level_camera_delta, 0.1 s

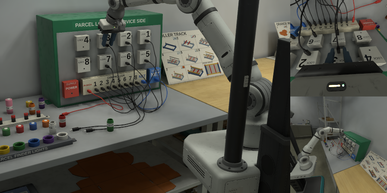R -166 327 1688, -26 88 40, -84 0 -55, 27. Base. Camera 618, 1 33 95, 100 -2 0

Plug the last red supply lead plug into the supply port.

R511482475500497500500
